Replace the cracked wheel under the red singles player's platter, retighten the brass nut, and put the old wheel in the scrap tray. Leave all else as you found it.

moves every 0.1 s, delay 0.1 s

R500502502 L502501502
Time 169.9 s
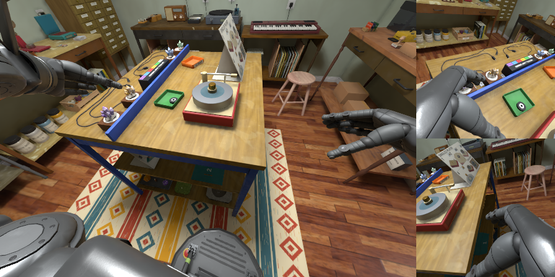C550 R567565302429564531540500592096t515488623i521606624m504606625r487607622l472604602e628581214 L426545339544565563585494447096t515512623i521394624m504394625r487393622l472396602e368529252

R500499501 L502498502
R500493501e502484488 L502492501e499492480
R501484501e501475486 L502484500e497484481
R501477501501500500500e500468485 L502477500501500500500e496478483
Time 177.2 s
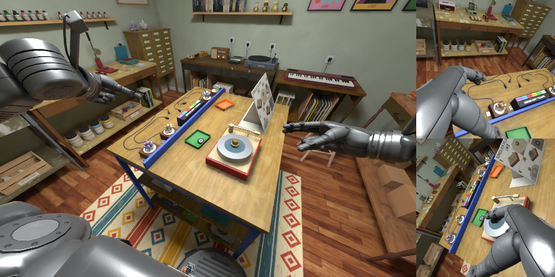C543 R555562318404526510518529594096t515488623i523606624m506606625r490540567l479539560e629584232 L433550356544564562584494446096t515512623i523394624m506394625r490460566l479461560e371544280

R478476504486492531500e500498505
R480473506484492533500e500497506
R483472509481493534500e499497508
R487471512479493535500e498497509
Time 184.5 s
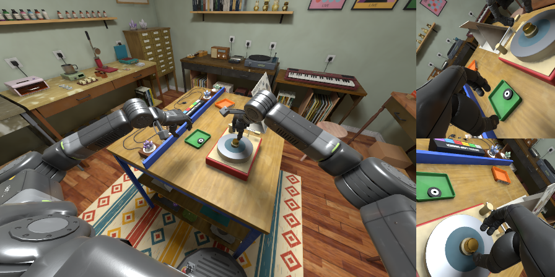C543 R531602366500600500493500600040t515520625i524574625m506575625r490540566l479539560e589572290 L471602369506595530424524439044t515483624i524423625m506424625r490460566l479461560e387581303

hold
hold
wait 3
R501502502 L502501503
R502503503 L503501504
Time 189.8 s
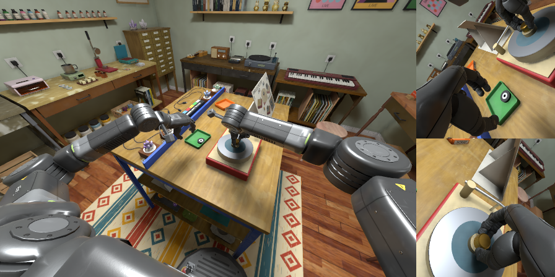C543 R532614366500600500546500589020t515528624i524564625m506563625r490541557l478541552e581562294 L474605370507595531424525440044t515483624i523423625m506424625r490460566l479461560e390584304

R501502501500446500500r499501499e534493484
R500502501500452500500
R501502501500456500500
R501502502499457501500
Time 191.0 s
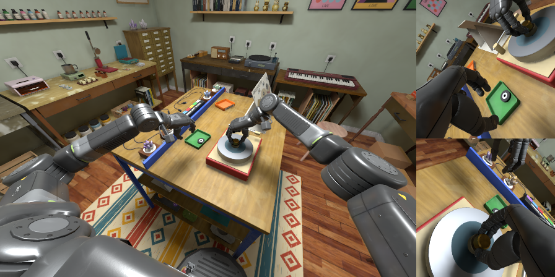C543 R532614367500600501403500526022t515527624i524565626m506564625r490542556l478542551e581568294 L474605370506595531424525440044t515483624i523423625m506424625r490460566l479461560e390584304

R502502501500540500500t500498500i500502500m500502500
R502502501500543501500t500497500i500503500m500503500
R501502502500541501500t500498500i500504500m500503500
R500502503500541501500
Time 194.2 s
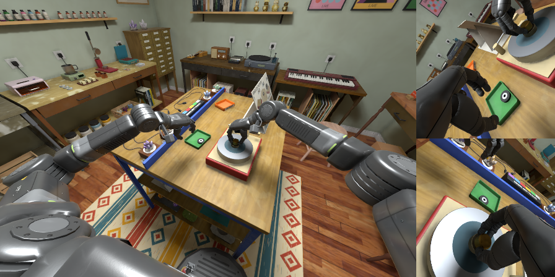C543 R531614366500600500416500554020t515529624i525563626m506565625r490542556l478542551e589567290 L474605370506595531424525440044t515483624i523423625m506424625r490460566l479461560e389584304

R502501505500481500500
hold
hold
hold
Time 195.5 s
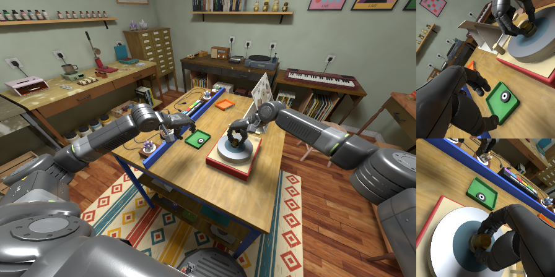C543 R532614366501600500429501571027t515526624i525567626m506568625r489543556l478542551e593564289 L474605370506595531424525440044t515483624i524423625m506424625r490460566l479461560e389584305

R500501502500544500500
R500501502500547500500m500499500
R500501503500552500500i500499500
R500501503500556500500
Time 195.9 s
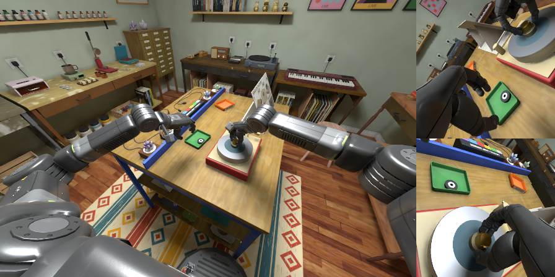C543 R531614366500600500481500598029t515525624i524569626m506570625r489543556l478542551e593561289 L474605370506595531424525440044t515483624i524423625m506424625r490460566l479461560e389584305

R501501503500560500500
R501501503500561500500
R500502503500561500500e444498516
R499501503500559500500i499496499m500499500r501498508l501498507
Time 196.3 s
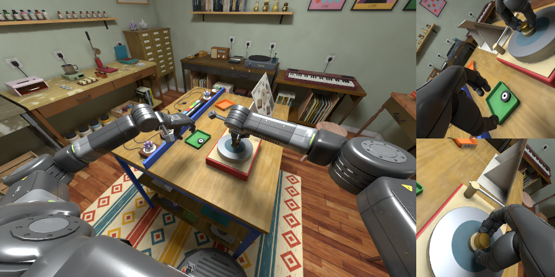C543 R531614366499600500557500582029t515525624i524568626m506569625r489543556l478542551e578562295 L474605370506595531424525440044t515483624i524423625m506424625r490460566l479461560e389584305

R500501502499543499500t500503500i499495499m500495500r501498510l501497509
hold
Rt500503501i500499500m500495500l500500503
R500503501500498501500t500500501m501500500
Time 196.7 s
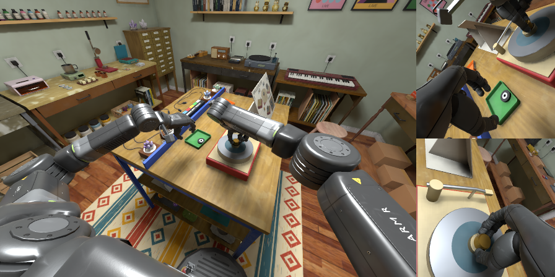C543 R532613366500600500593500538024t515527624i524565625m506566625r491540565l479539559e560562298 L474605370507595531424525440044t515483624i523423625m506424625r490460566l479461560e390584304

R500502501500480501500t500503499i500497499m500498499
R500503501499458500500t500509497i499494498m500495498r500500497l500500498e552492492
R501502501499444500500t501513496i499492498m499492497l501500497
R501502500500440500500
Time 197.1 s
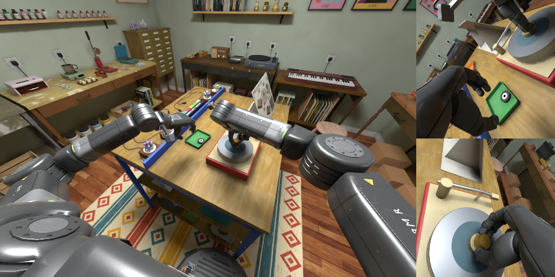C543 R531613366500600500580500560022t515528624i524565625m506566625r490541565l479539559e569562298 L474605370507595531424525440044t515483624i523423625m506424625r490460566l479461560e390584305

R501502500500440501500i499492498r499500497l501501497e554495482
R501502501499441501500
R501502501499445501500r500500497l500500498e535493484
R501502501500451501500r500501497l500500498
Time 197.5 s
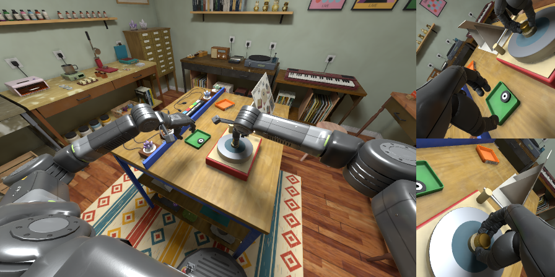C543 R531614366501600500510500599021t516529624i524565625m506565625r490541561l479540555e588561291 L474605370506595531424525440044t515483624i524423625m506424625r490460566l479461560e389584304

R502501501500455501500
R502502502500458501500r500501497l500501498
R502502502500458501500
R502502503500458500500
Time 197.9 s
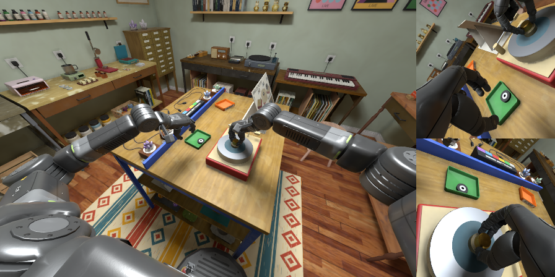C543 R531614366500600500448500586021t515529623i524565625m505565625r490541558l479540553e594563288 L474605370506595531424525440044t515483624i523423625m506424625r490460566l479461560e389584304

R502502503499456500500i498491498r500501499l500501499
R502502505499454500500
R502502505499463500500t500505499i499496499m500496499
Rt500501500i501500500m500500501r500499500l500499501
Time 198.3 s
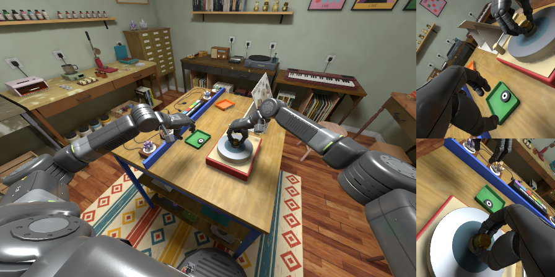C543 R532614366500600500409500542021t515529623i524565626m505565625r490542556l478541551e586568292 L474605370506595531424525440044t515483624i523423625m506424625r490460566l479461560e389584304

R502502503500504500500t500499500i501501500m500501500e517495495
R502502502500525500500i500502500m500502500
R502502501500539500500t500499500i500503500m500503500
R501501502500543501500
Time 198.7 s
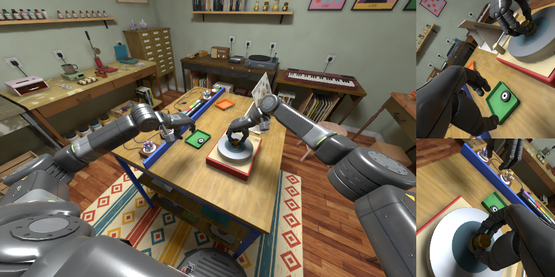C543 R532614366501600500408501539024t515527624i525566626m505567626r490541557l478540552e586567292 L474605370506595531424525440044t515483624i524423625m506424625r490460566l479461560e390584304

R501501502500542501500t500499500i500502500
R500501502500540501500m500501499e516484493
R500502502500543501500m500500499e508498496
R500501502500546501500e498512500
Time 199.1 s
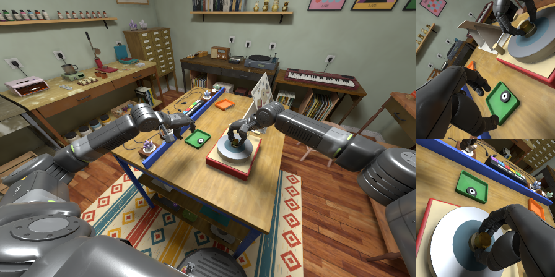C543 R532614366500600500445500583028t515526624i525569626m505569626r490541557l478540552e594563288 L474605370506595531424525440044t515483624i523423625m506424625r490460566l479461560e389584305

R500501503500550500500t500499500i500501500r500499502l501500502
R501500503500555500500
R501501503500560500500
R500502503500562500500t500499500r500500503l500500502e455494518
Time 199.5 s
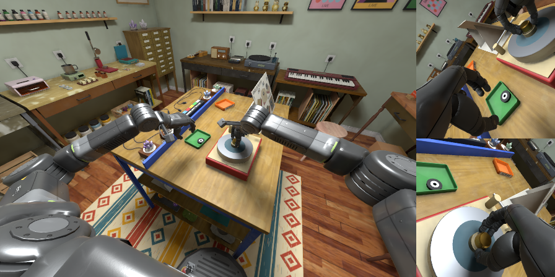C543 R531613366500600500508500600029t515526624i525570626m506569625r490540558l478540554e589567290 L473605370506595531424525440044t515483624i523423625m506424625r490460566l479461560e389584305

R500502503499561499500t500498501i499500500r500499504l500500503
R500502503499561499500m501501501e441487515
R500501502499552500500t500503500i499494499m501496500r500500505l501499504
R500500502499531500500t501506500i500494500e468489505
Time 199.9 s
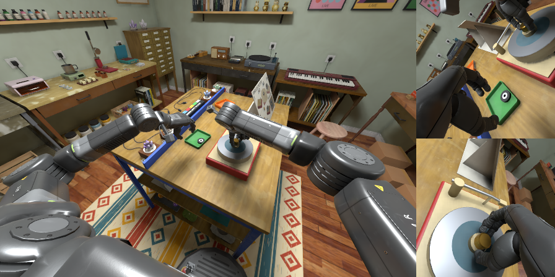C543 R531614366499600500579500561031t514524625i524570626m506570625r491539562l478540557e569566297 L474605370506595531424525440044t515483624i523423625m506424625r490460566l479461560e390584305

Ri500495500m500495500
Rt500501500i500499500m500499500
R501502502500491500500t500505499i499498499m500497499r499501499l500500499
R501502502500469500500t501511497i499495498m500495498r500500497l500500497
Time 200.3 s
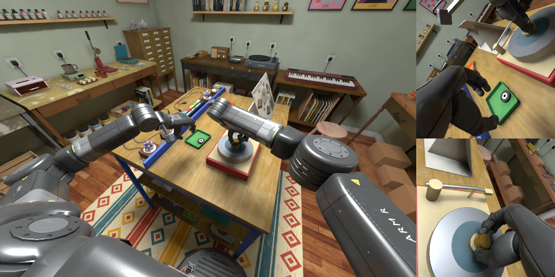C543 R531613366499600500593500538023t515528625i524566626m506566626r491540566l479539560e560563299 L474605370506595531424525440044t515483624i523423625m506424625r490460566l479461560e390584305

R501502501500450500500t501513496i499493498m500494498r500500497e560494490
R502502501500442500500t501508498i499496499m500496499r500500497l501500497
R502502501500441500500t500509497i499496499m500496498r500500497
R501502501499439500500t499510497i499495499r500500497l501501498e552496480
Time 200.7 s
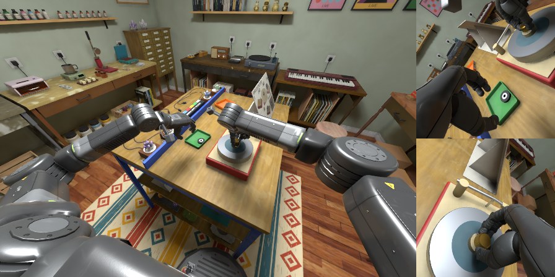C543 R531613366500600500558500581021t516529624i524566625m507565625r490540562l479539556e577563296 L474605370506595531424525440044t515483624i524423625m506424625r490460566l479461560e390584305

R501502501499442501500t499512497i499494499m499495498r500500497l500500498
R501501502500447501500t499511497i499493498r500500497l500500498e533492484
R502502502500452501500r500501497l500500498
R502501502500455501500t500510497l500501498
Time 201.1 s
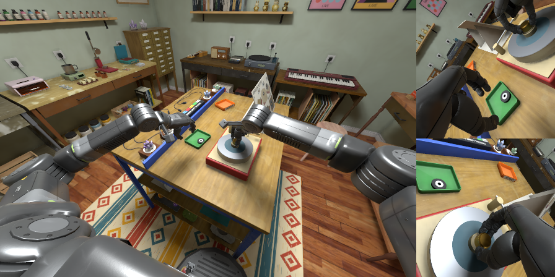C543 R531613366500600500483500599021t515530624i524566625m506566625r491540559l479540554e592563289 L474605370506595531424525440044t515483624i523423625m506424625r490460566l479461560e389584304

R502501503500457501500
R502501503500458501500r499501499l500501499
R502501504500457500500
R502501504500455500500
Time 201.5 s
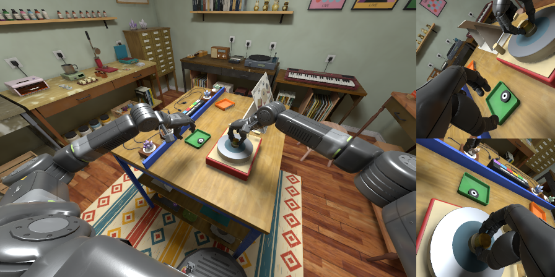C543 R531613366500600500431500572021t515530624i524566625m506566625r490541557l479541552e593566288 L474605370506595531424525440044t515483624i523423625m506424625r490460566l479461560e389584304

R502502505500458500500r500502499l500501499
R501501505500473500500
hold
Rt500510497i500496499m501496498
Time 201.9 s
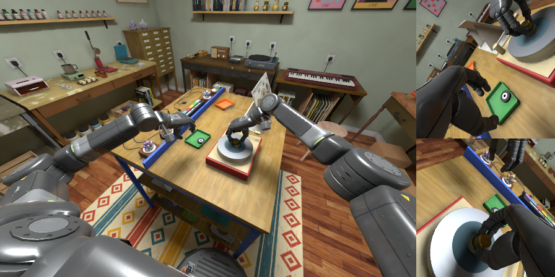C543 R531613366499600500404499527021t515529624i523565625m505565625r490543556l478542551e581568293 L474605370506595531424525440044t515483624i524423625m506424625r490460566l479461560e389584304

Rt500509498m501497499
Rt500507498i500497499
Rt500503499i499499499m500498499
R502501504t501500500i499500500m499499500
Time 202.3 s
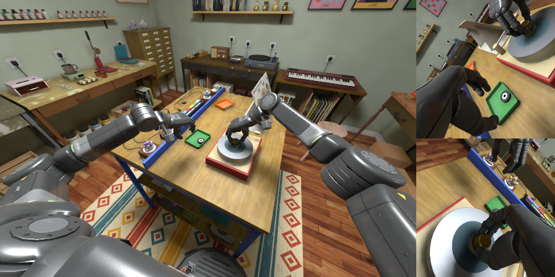C543 R531613366500600500403500526022t514529624i524565625m506566625r490543556l478542551e580568294 L474605370506595531424525440044t515483624i524423625m506424625r490460566l479461560e389584304

R502501503500511500500t500499500i500501500m499501500
R502502503500528500500t500499500i500501500m500502500e540494484
R503502502500540500500t500498500i500502500m500502500
R502502501500543500500i500502500m500502500
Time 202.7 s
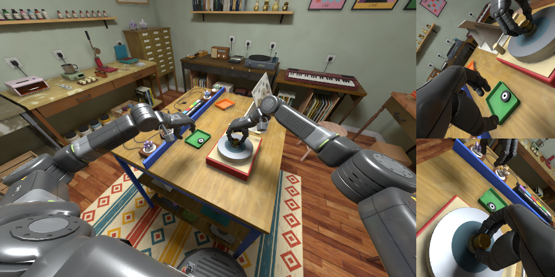C543 R532613366500600500412500548025t514527624i524567625m506567625r490543556l478542551e586568292 L474605370506595531424525440044t515483624i523423625m506424625r490460566l479461560e389584304

R501502501500542501500
R500502502500542501500i500501500e516483493
R500501502500543501500
R500501502500545500500
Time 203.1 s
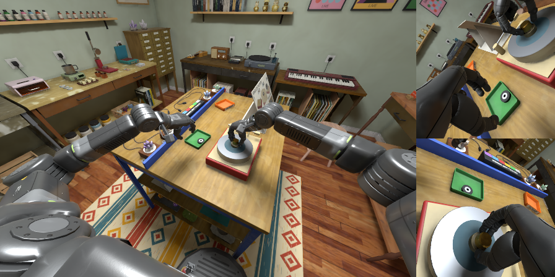C543 R532614366500600500453500588029t514525624i524569625m506569625r490543556l478542551e594564288 L474605370506595531424525440044t515483624i524423625m506424625r490460566l479461560e389584305

R500501503500548500500i500499500
R500501503500553500500
R501500503500558501500e466492516
R501500503500560500500
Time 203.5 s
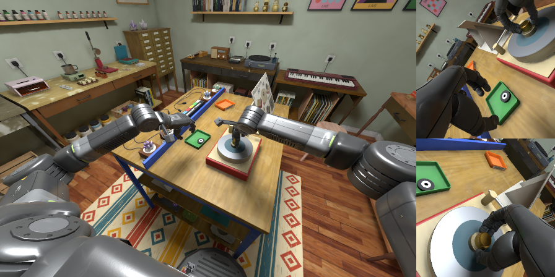C543 R531614366500600500519500598028t514525624i524569625m506569625r490543556l478542551e589561291 L474605370506595531424525440044t515483624i524423625m506424625r490460566l479461560e389584305

R501501503500561500500
R499502503499562500500t500499500r500499502l500499501e441500513
R499502502499553500500t501503500i500497500m501496500r500497510l501497509
R499501502499530500500t501504500i500496500
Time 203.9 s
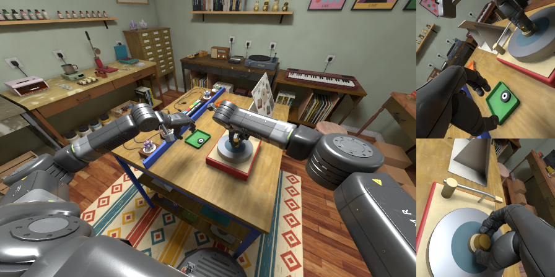C543 R531613367499600501585500552028t514525624i524568625m506569625r490542557l478541552e569561298 L474605370506595531424525440044t515483624i524423625m506424625r490460566l479461560e390584305

Ri500496500m500495500r500499507
R501503502499500500500t500503500i500501500m499500500
R501503501499490500500t500504499i499499500m500498499
R501502501499469500500t501509498i499496499m500496498r500500497l500500498
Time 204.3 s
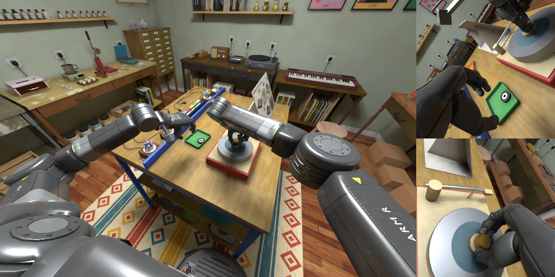C543 R531613366500600500592500538024t515528624i524566625m506566625r490540566l479539560e560562299 L474605370506595531424525440044t515483624i524423625m506424625r490460566l479461560e390584305

R502502501500450500500t501511497i499494499m500494498e559491491
R502502501500441500500t500511497i499494498m500493498r500500497l501500497
R502502501500440501500t500512497r500500497
R502502501499440501500i499494498r500500497l501501497e551496481
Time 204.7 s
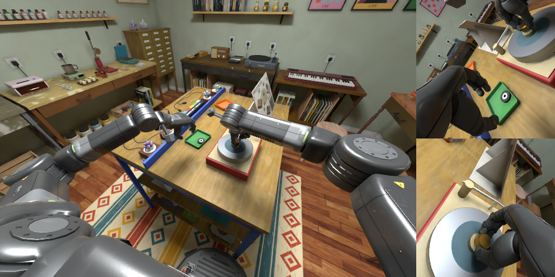C543 R531613366501600500549500587021t516529624i523565625m506565625r490540563l479539557e577561296 L474605370506595531424525440044t515483624i523423625m506424625r490460566l479461560e390584305

R502502501500442501500r500500497
R502502501500448501500r500500497l500500498e532493485
R502502502500454501500t499511497r500501497l500500498
R502502502500456500500
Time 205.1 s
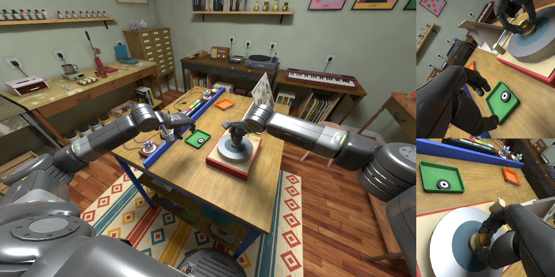C543 R531613366500600500476500597021t516530624i523566625m506566625r490540559l479540554e593560289 L474605370506595531424525440044t515483624i524423625m506424625r490460566l479461560e389584304

R502502502500457501500
R502502503500458501500t500510497r499501499l500501499
R502502503499457500500
R502502504499456500500
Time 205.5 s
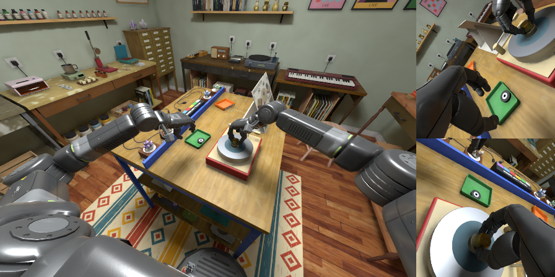C543 R532613366500600501426500568021t515530624i523566625m506566625r490541557l479541552e594564288 L474605370506595531424525440044t515483624i524423625m506424625r490460566l479461560e389584304

R502502505500458500500t500508498i500495499m500494498r500501499l500501499
R502502505500471501500t500503499i500498499m500498499l500500499
R502502504500490500500t500499500i500501500m500501500r500499500l500499500
R502502503500514500500i500502500m500502500r500499501e526494491
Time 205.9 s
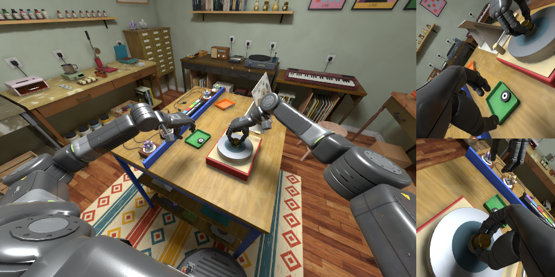C543 R532613366500600500404499527022t515529624i524566625m506566625r490542556l478541551e582568293 L474605370506595531424525440044t515483624i523423625m506424625r490460566l479461560e389584304

R502501502500532500500t500499500i500502500m500502500
R501501501500541501500t500498500i500503500m500502500
R500502502500542501500m500502500
R500502502500541501500i499502500
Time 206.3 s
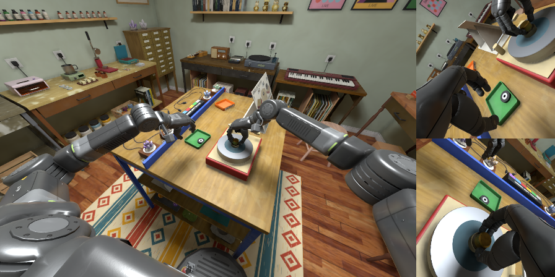C543 R532613366500600500423500564027t514527624i524569625m506569626r490541557l478540552e591566290 L474605370506595531424525440044t515483624i524423625m506424625r490460566l479461560e389584305

R500502502500541500500i499500500e512490494
R500501502500544500500t500498500i500499500r500500502l501500502e504505497
R500501503500548501500r500501504l501499505e494512502
R501500503500552501500r500500504
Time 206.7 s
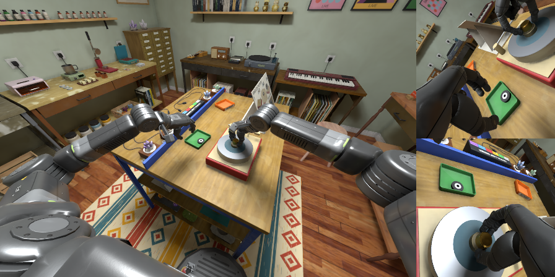C543 R531614366500600500471500596029t514526624i523570625m506570626r490541558l478540553e594564288 L473605370506595531424525440044t515483624i523423625m506424625r490460566l479461560e389584305

R501500503500557500500r500500503l500499503
R500501503500560500500t501499501r500500502l500500502
R500501503499562500500r500500502e450492519
R500501503499562500500r500500502l501500502
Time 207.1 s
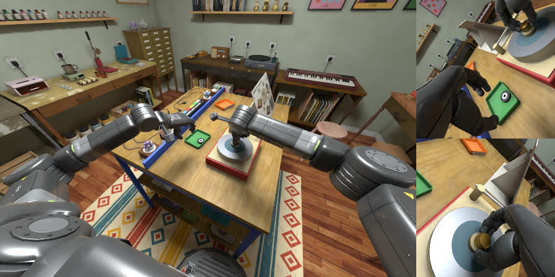C543 R531613366499600501546500589030t515524624i524569625m506570626r490541563l478539557e583567293 L474605370506595531424525440044t515483624i524423625m506424625r490460566l479461560e389584305

R501501503499560499500t500502500m500498500r500499503e439488514
R500502502499544499500t500506500i500496501m500495500
R500501502499521499500t500506500m500495500l500500501e477489504
Ri500495500m500495500
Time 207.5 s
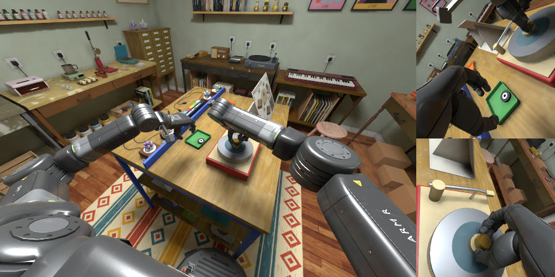C543 R531613367500600501592500538025t515527625i524567626m506567626r490540566l479539559e561564298 L474605370506595531424525440044t515483624i524423625m506424625r490460566l479461560e390584304

R502502501499499500500t500504499i500498499m500498499
R501502501500482500500t501509497i499497498m500496498r500500498l500501498
R501502502500461500500t501515495i499494498m500494497r500500497l501500497
R502502501500445500500r500500497l501500497
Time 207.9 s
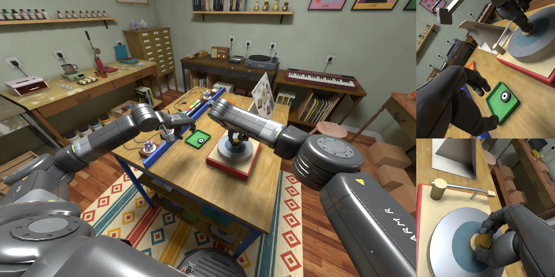C543 R531613366500600501586499551022t516529624i524566625m506566625r490540565l479539558e562563298 L474605370507595531424525440044t515483624i523423625m506424625r490460566l479461560e390584304

R503501501499440501500m500493498r500500497l501500497e563493484
R502501501499439501500r500500497
R502501501500440500500t499513496i499493498r500500497l500500498
R501501501500443500500r500500497l500500498e539494482
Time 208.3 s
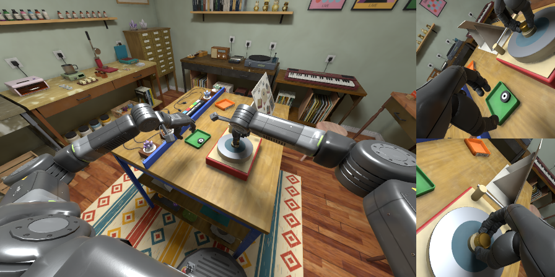C543 R531613366500600500523500597021t517530624i524566625m507565625r490540561l479539555e584562293 L474605370506595531424525440044t515483624i524423625m506424625r490460566l479461560e389584305

R501501502500449501500
R502501502500454501500r500501497l500501498e519495490
R502501502500456501500
R502501503500458501500
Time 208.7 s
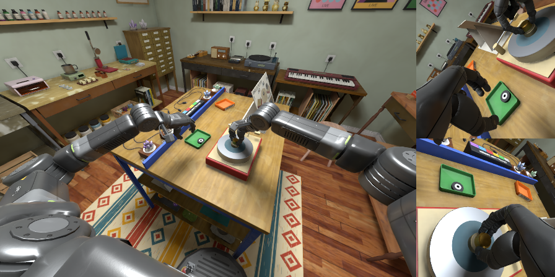C543 R532613366501600500455500589021t516530624i524566625m507566625r490541558l479540552e594562288 L474605370506595531424525440044t515483624i524423625m506424625r490460566l479461560e389584304

R502501503499458501500r499501499l500501499
R502501504500456500500
R502501505500455500500
R502501505500464500500t500512497m499492497r500502499l500501499
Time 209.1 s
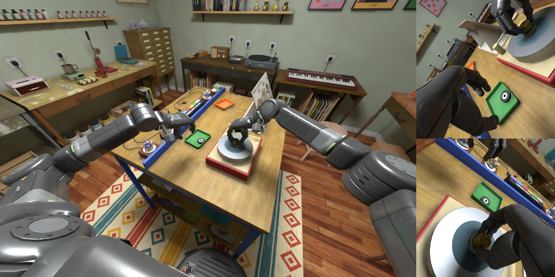C543 R532613366500600500413500549021t515530624i524566625m507566625r490542556l478541551e590567290 L474605370506595531424525440044t515483624i524423625m506424625r490460566l479461560e389584304

R501501505500480500500
hold
R502501504
hold
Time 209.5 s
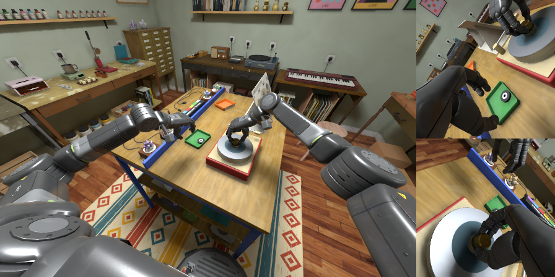C543 R532613366500600500403500526020t515529624i524565625m506565625r490543556l478542551e580568294 L474605370506595531424525440044t515483624i523423625m506424625r490460566l479461560e389584304

Rt500510497i499496499m500495498
Rt500503499i500499499m500498499
R502501504500504500500t500499500i500501500m500501500
R502501503500518500500t500499500i500501500m500501500
R502501502500534500500t500498500i500502500m500502500e544494481
